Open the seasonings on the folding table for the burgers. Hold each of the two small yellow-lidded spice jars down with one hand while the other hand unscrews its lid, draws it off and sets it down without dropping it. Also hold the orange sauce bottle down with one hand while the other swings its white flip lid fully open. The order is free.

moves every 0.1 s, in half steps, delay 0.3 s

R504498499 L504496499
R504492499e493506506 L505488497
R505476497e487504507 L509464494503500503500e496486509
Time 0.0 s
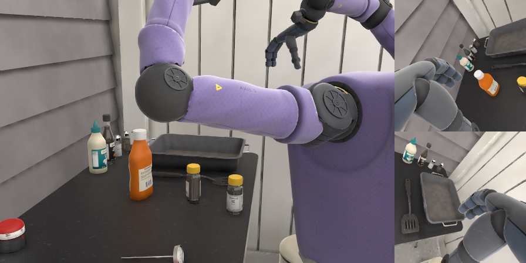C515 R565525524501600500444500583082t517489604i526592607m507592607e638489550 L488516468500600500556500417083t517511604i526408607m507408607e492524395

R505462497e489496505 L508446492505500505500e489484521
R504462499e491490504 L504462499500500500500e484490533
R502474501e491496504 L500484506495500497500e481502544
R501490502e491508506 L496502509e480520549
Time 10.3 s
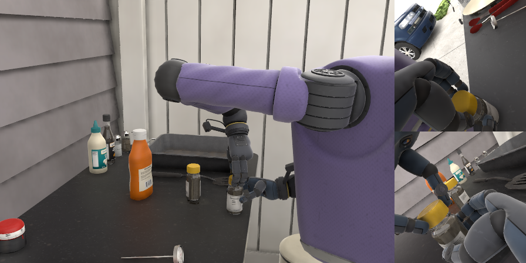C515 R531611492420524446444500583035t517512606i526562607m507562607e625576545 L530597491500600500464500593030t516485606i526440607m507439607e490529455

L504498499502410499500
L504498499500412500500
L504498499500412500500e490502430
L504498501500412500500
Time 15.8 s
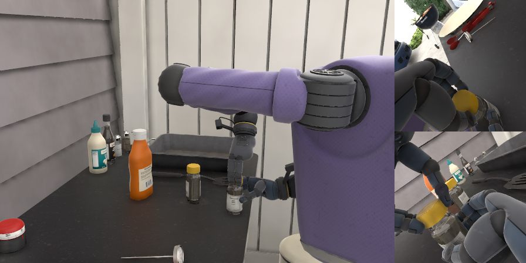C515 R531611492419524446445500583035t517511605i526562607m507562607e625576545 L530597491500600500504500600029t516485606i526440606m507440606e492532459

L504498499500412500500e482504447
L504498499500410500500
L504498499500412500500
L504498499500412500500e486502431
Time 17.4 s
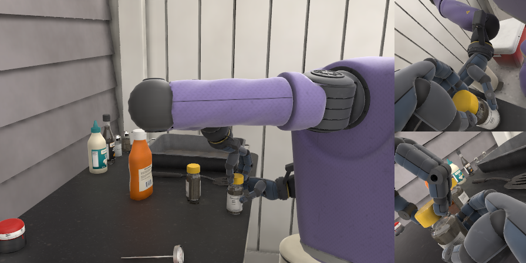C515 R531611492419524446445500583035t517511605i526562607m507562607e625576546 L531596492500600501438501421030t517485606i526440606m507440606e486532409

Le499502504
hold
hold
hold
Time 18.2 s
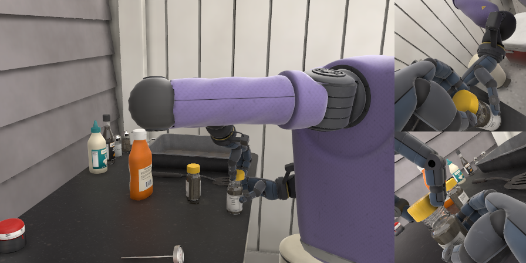C515 R531611492419524446445500583035t517511605i526562607m507562607e626576545 L531594492500600500445500416030t517485606i526440606m507440606e486531408

L474458496500490500500
L447464493500484500500
L423480491501480502500
L423508489501478502500
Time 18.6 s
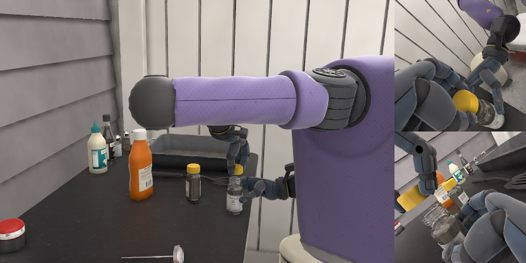C515 R531611492419524446445500583035t517511605i526562607m507562607e626576545 L528587491500600500449500414030t517485606i526440606m507440606e487530405

L438536492500478500500
L464566495500478500500
L485586498500480500500
L497596497500480500500
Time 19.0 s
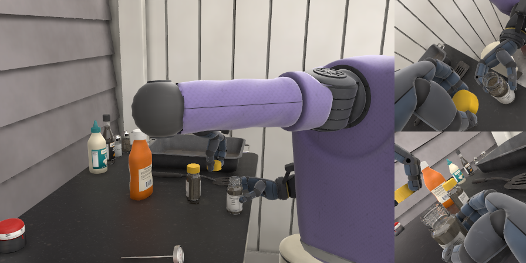C515 R531611492419524446445500583035t517511605i526562607m507562607e626576545 L512589489500600500464500407030t517485606i526440606m507440606e490532397

L501594498501482502500e490516532
R504502499 L504576499501486502500e489512530
Rt501530493i500479491m500488496 L502554499501492502500
R504500499t500511499i500493498m500496499 L501534498
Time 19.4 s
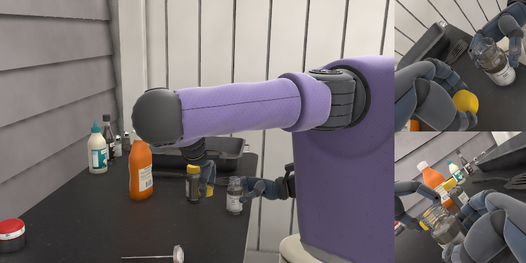C515 R531611492419524446445500583035t517511605i526562607m507562607e625576545 L510610489500600500478500402030t517485606i526440606m507440606e488536400

Rt500499500i500501500m500501500 L504518499t503470491i500519492m500511496
R502500499t500497500i500503500m500503500 L502506499t501489499i500507498m500504499
R502498499t500495500i500505500m500505500 L501502498t500501500i500499500m500499500
Rt500487499i500517499m500517499 Lt500503499i500496500m500496500
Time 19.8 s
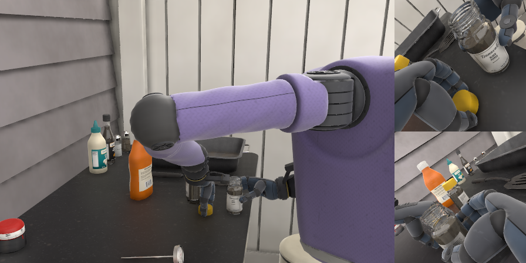C515 R531611492419524446445500583037t517510606i526563607m507563607e625576545 L510619489500600501482501402030t517486606i526440606m507440606e488538404

Ri500519499m500517499 Lt500504499i500494500m500494500
R502498499t500493500i500513500 Lt500513499i500482500m500482500
Rt499499500i500505500m500505500 Lt500515500i500477500m500478500
Lt500510500i500477499m500485500
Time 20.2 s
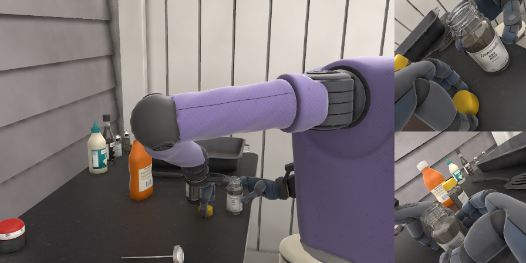C515 R531611492419525446445500583061t517499605i526576607m507576607e625576545 L510619489500600501482501402036t517489605i526438606m507438606e488538404

Rt500502500 L502502499t500502500i500483498m500494500
Lt500497500i500489498m500501500
L504500499498500501500i500495500m500502501
Lt500488501i500508501m500506501
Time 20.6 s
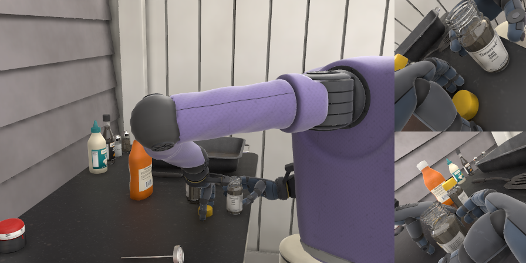C515 R531611492419525446445500583067t516498605i526581607m507581607e625576545 L510619489500600501482501402069t517502605i526418606m507418606e488538404

Lt501480500i500516500m500510501
Lt501475499i500520499m500512500
L501502498t501482499i500515499
Lt500496500i500504500m500500501
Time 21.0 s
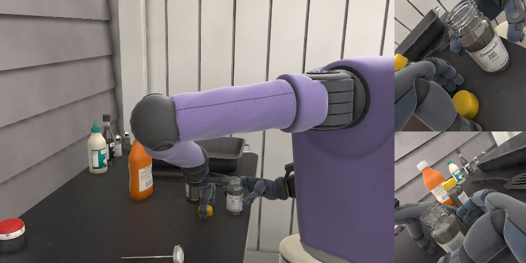C515 R531611492419525446445500583066t517499605i526581607m507581607e625576545 L510619490500600500482500402059t517495606i526421606m507421606e487538404

Lt499511500i500496500m500496500
L501500498t499520500i500490501m500490501
R504496501 L501496498t499522499i500489500
R506494500 Lt500518498i500490500m500494500
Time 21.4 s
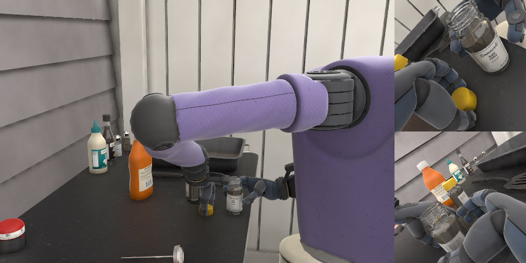C515 R531611492419525446445500583066t517499605i526581607m507581607e625576545 L510619490500600500482500402038t517483605i526430606m507430606e487538404

Lt500504500
Lt500496501i500499500
Lt500496501m500501500
R509494504 L502492499t500491501i500505500m500503500
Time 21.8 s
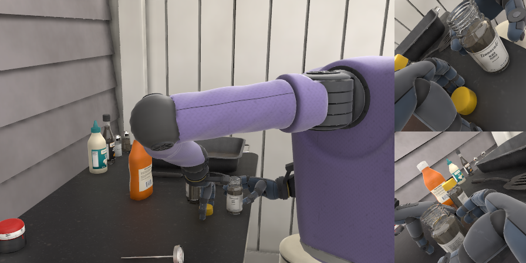C515 R531611492419525446445500583066t517499605i526581607m507581607e626576546 L510619489500600500482500402069t517505605i526420607m507420607e488538404

R519488509 L504484499t500499500i500501500m500501500
R531482525 L504472501t500490501i500508500m500504500
R542474541 L502458501t500501500i500499500m500499500
R538472566501500498500 L501440504500510500500
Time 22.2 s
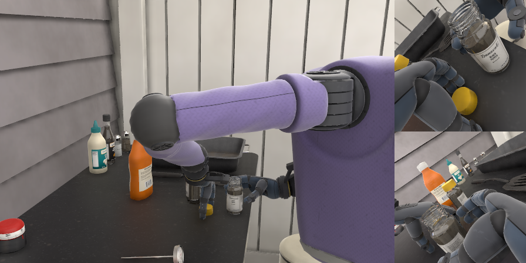C515 R533610494419525446445500583066t517499605i526581607m507581607e627575547 L510617489500600500482500402060t517497606i526422607m507422607e488538403

R527474588503500497500 L500424508500520500500
R504480594503500495500 L498412515500532500500
R480486588503498495500e502442531 L495404520500542500500
R450492571503498495500e468442511 L490406534500550500500
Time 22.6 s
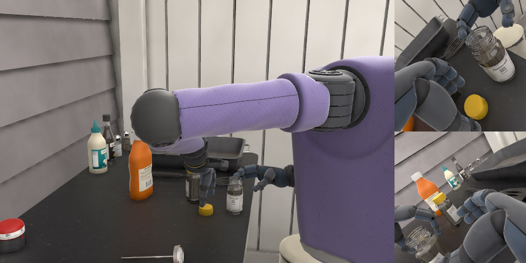C515 R540605508419527447445500584066t517499605i526581607m507581607e636568558 L509605490499600500475500403060t517497606i526422607m507422607e489535400

R420498544505500495500 L485422554498556501500
R410502518505500495500 L481444571499556498500
R419504499503500495500 L480472580499550498500
R442502491 L483490571500538500500
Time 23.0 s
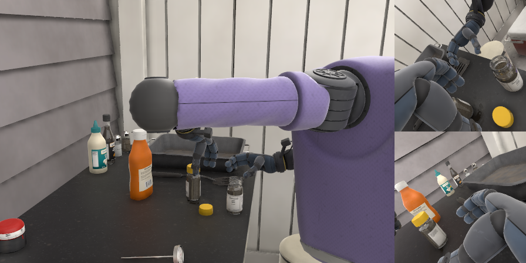C515 R529604523421531447444500583066t517499605i526581607m507581607e631557561 L507586498499600500441499419061t517498606i526421607m507421607e486529408

R471500491 L493496543501522502500
R491498496 L499496519501510502500
L502496506
hold
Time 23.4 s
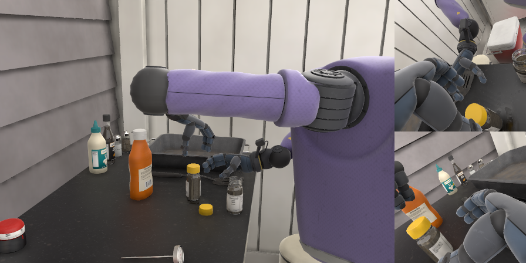C515 R516605522422534447444500583066t517499605i526581607m507581607e621558554 L503583512500600500421500439061t517498606i526421607m507421607e484528428

L502498499500500500500
hold
hold
R496500493 L502506499
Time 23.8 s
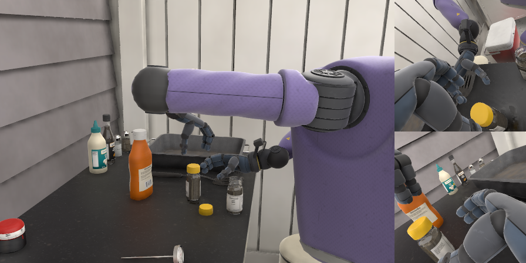C515 R515605522422534447444500583066t517499605i526581607m507581607e621558553 L503582513500600500420500441061t517498606i526421607m507421607e484528429

R487504489e490516484 L502518499
R475508482e487530473 L501532502
R465512476502500499500t500507500i500495500m500495500e482538461 L501542502t500497500i500505500m500505500
R460514473e477540452 L501542502
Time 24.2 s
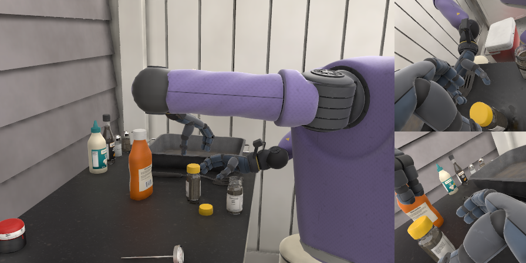C515 R514606521422534447444500583066t517499605i526581607m507581607e620559552 L503585513500600500420500441061t517498606i526421607m507421607e484529429

R462516473t500507500e475534451 L502536501i500505500m500505500
R472512479t500506500i500495500m500495500e479522458 L504526499t500497500i500505500m500505500
R482506486t500506500i500495500m500495500e484512471 L502516499i500505500m500505500
R492500494i500495500m500495500e492506484 L502506499t500497500i500505500m500505500
